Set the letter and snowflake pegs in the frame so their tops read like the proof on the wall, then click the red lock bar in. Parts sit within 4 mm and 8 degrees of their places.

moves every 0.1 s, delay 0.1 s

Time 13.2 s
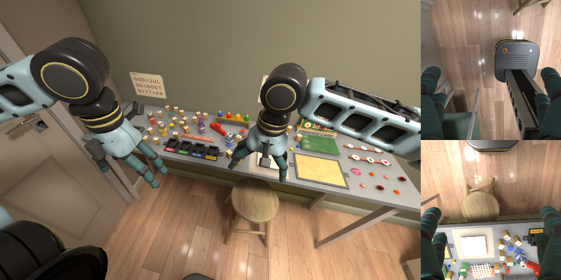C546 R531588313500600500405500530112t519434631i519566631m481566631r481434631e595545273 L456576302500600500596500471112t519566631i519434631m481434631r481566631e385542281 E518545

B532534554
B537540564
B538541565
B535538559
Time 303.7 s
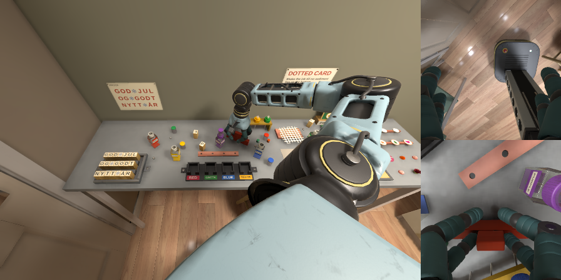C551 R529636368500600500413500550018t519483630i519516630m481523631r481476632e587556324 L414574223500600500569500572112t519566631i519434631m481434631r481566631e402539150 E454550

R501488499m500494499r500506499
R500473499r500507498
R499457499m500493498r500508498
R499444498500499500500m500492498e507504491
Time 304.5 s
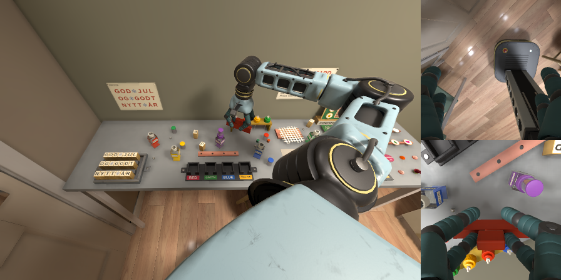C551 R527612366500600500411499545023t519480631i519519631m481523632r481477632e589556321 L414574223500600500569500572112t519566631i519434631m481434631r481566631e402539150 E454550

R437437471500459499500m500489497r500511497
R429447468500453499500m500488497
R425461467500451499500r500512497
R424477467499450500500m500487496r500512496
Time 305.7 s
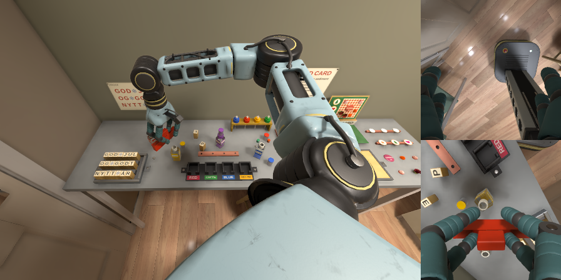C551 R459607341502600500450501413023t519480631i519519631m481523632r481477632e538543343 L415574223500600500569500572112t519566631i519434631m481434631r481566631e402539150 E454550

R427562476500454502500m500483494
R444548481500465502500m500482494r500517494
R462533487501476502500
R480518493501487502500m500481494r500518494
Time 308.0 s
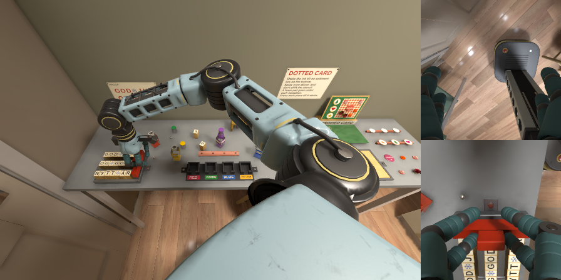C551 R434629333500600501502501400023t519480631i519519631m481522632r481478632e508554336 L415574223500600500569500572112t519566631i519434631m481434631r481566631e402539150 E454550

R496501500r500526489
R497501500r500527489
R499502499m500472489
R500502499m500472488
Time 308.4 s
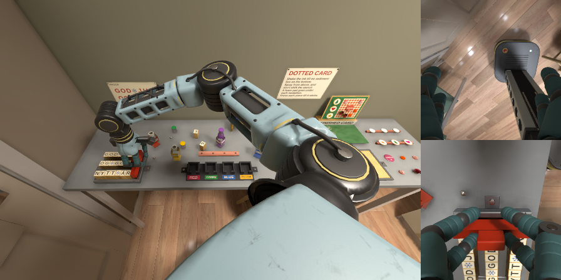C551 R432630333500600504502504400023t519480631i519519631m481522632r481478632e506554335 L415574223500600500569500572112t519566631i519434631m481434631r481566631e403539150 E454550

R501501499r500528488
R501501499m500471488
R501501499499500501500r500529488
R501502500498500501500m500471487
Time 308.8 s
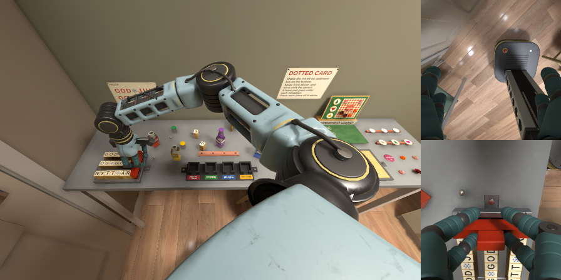C551 R432631333500600504502504400023t519480631i519519631m481522632r481478632e506555335 L415574223500600500569500572112t519566631i519434631m481434631r481566631e403539150 E454550

R501503501497500501500m500470487r500530487
R502506501497500500500
R502508501
R502509500m500469486r500531486
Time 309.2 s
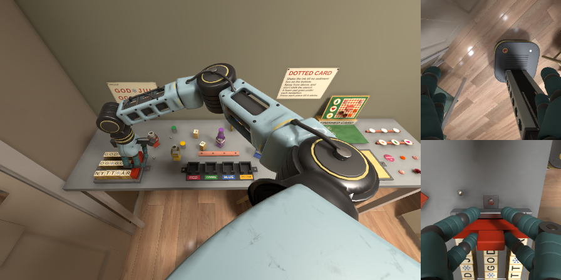C551 R432632333500600501502501400023t519480631i519519631m481522632r481478632e506556335 L415574223500600500569500572112t519566631i519434631m481434631r481566631e403539150 E454550

R501507500
R501504500
R501502500r500532486
Rm500468485r500532485
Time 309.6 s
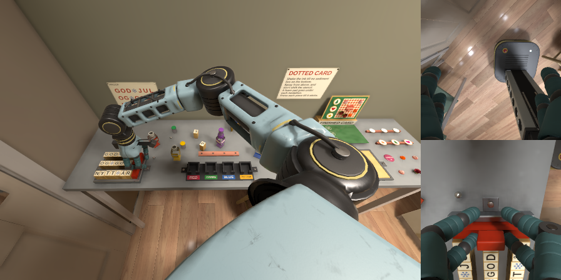C551 R432634333500600500502500400023t519480631i519519631m481522631r481478631e506557335 L415574223500600500569500572112t519566631i519434631m481434631r481566631e402539150 E454550

hold
Rr500533485
Rm500467485
hold
Rm500467484r500534484
R502503500m500466484
R501505500
R502507500
R501509500m500465483r500535483
R502511500
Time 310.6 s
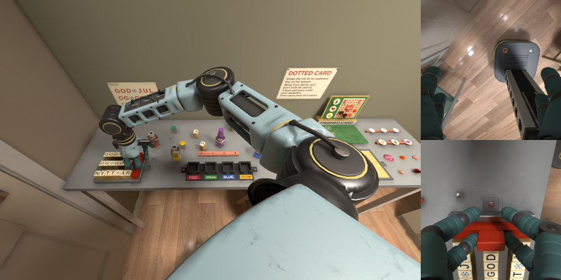C551 R432635333499600500502500400023t519480631i519519631m481522631r481478631e505557335 L415574223500600500569500572112t519566631i519434631m481434631r481566631e402539151 E454550

R502511500
R502511500m500465483r500536483
Rm500464483
Rm500464482r500536482
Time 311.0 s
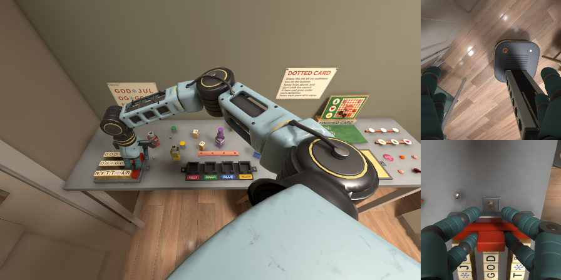C551 R431635334498600500502500400023t519480631i519519631m481522631r481478631e505558336 L414574223500600500569500572112t519566631i519434631m481434631r481566631e402539151 E454550

Rr500537482
hold
Rm500463482
Rr500538481
R501510500
R501508500m500463481
R501506500
R501503500
R501501500e496496498
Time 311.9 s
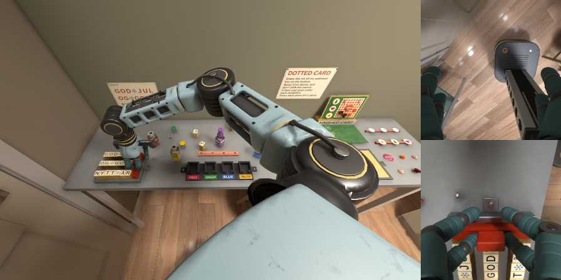C551 R431635334498600500502500400023t519480631i519519631m481522631r481478631e505558336 L414574223500600500569500572112t519566631i519434631m481434631r481566631e402539151 E454550

R501500500e496495498
R501499500e498498499
Re497499499
hold
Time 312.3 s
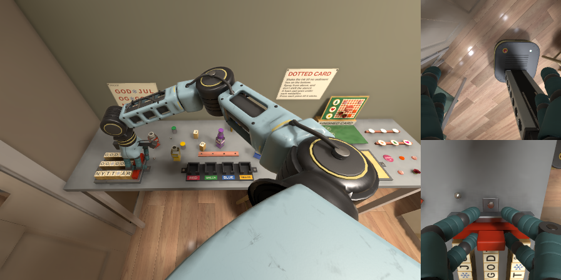C551 R432635333500600500502500400023t519480631i519519631m481522631r481478631e505557335 L415574223500600500569500572112t519566631i519434631m481434631r481566631e402539150 E454550

hold
hold
Rt500494500i500507501m500467484r500533484
Rt500488500i500513500m500474487r500526487
Rm500476488r500525488
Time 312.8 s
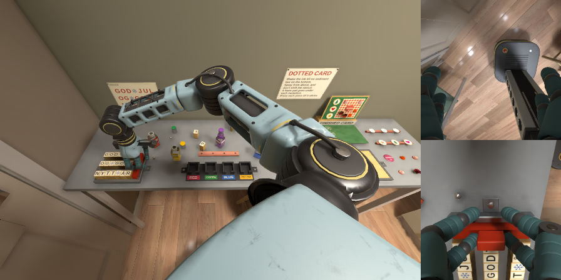C551 R432635333500600500502500400025t519479631i519520631m481522631r481478631e505557335 L415574223500600500569500572112t519566631i519434631m481434631r481566631e402539150 E454550

Rm500477488r500523488
Rm500479489r500521489
Rm500480490r500519490
Rm500481492r500518492
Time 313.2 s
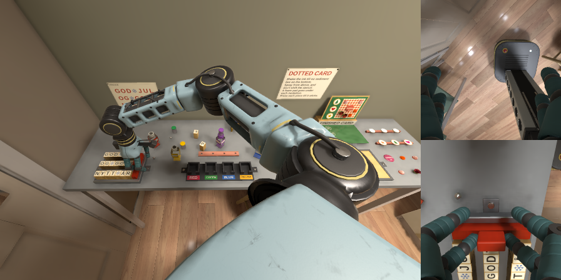C551 R432635333500600500502500400047t519468631i519532631m481523630r481478630e505557335 L415574223500600500569500572112t519566631i519434631m481434631r481566631e403539150 E454550

Rm500483493r500516493
Rm500485494r500514494
Rm500486495r500513495
Rm500488496r500511496
Rm500489496r500510497
Rm500491497r500508498
Rm500493498r500506498
Rm500494498r500505499
Rm500496499r500503499
Rm500497500r500502500
Rm500499500r500500501
R501499500m500500501r500499501
Rm500501500r500498501
Rm500502500r500497500
Rm500504500r500494500
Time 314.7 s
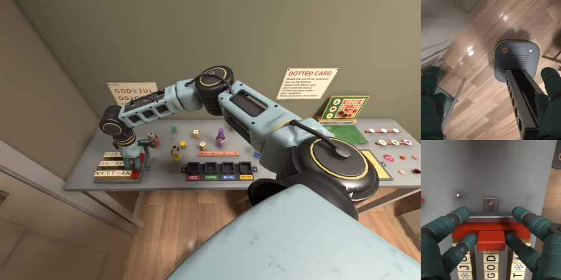C551 R432635333500600500502500400048t519468631i519532631m481525630r481475630e505557335 L415574223500600500569500572112t519566631i519434631m481434631r481566631e402539150 E454550

Rm500505501r500494501
Rm500505501
Rm500504501
hold
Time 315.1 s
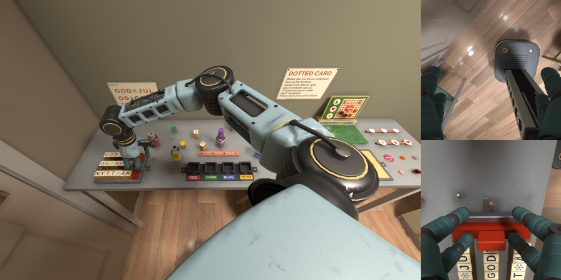C551 R432635333500600500502500400048t519468631i519532631m481530631r481469631e505557335 L415574223500600500569500572112t519566631i519434631m481434631r481566631e403539150 E454550

Rr500499500
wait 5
R501498500
R501497500
R501495500
R501491500
R502479500
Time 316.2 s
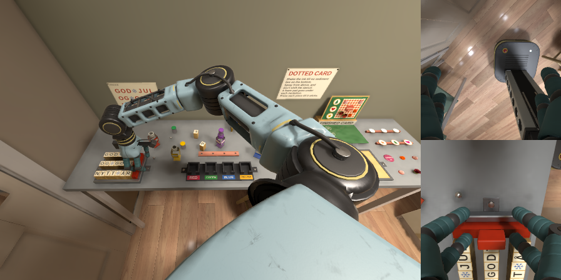C551 R432634333500600500502500400048t519468631i519532631m481531631r481468631e505556335 L415574223500600500569500572112t519566631i519434631m481434631r481566631e403539150 E454550

R504466501
R511457508
R520456516
R530466526
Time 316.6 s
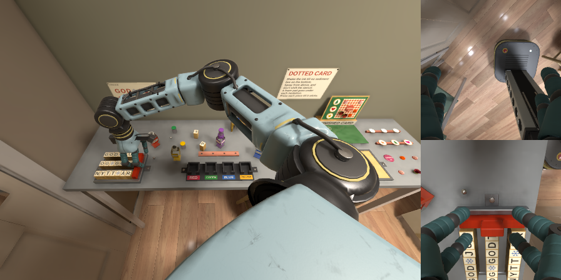C551 R433626334500600500502500400048t519468631i519532631m481531631r481468631e508553336 L415574223500600500569500572112t519566631i519434631m481434631r481566631e403539150 E454550

R536478531e535489513
R531489527e528492509
R523495519
R513499510
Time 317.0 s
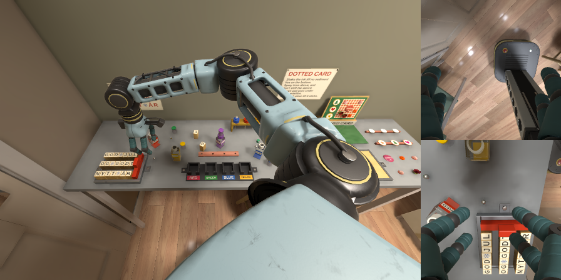C551 R442618342499600500502500400048t519468631i519532631m481532631r481468631e518549340 L415574223500600500569500572112t519566631i519434631m481434631r481566631e402539150 E454550

hold
hold
hold
hold
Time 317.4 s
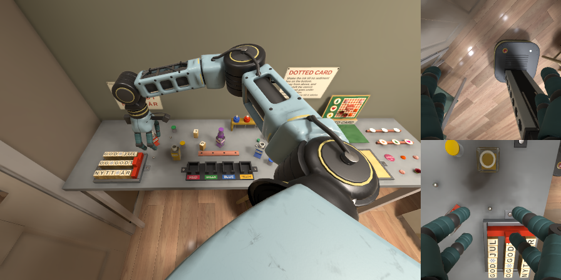C551 R445616345500600500502500400048t519468631i519532631m481532631r481468631e521547341 L415573223500600500569500572112t519566631i519434631m481434631r481566631e402539150 E454550

hold
hold
hold
hold
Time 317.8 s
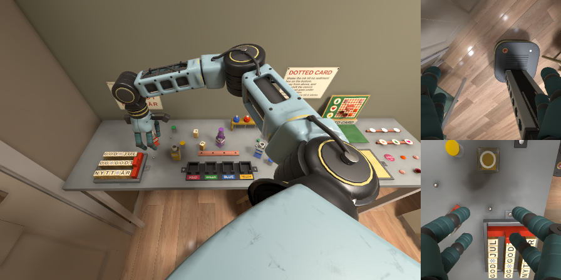C551 R445616345500600500502500400048t519468631i519532631m481532631r481468631e520547341 L415573223500600500569500572112t519566631i519434631m481434631r481566631e402539150 E454550

hold
hold
hold
hold
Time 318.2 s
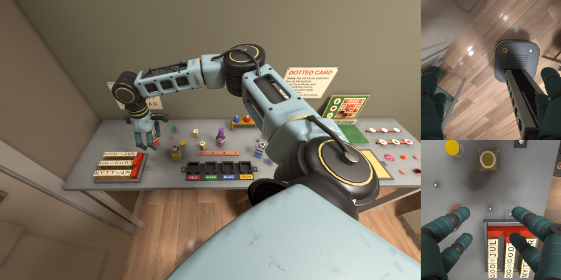C551 R445616345500600500502500400048t519468631i519532631m481532631r481468631e521547341 L415573223500600500569500572112t519566631i519434631m481434631r481566631e402539150 E454550

done
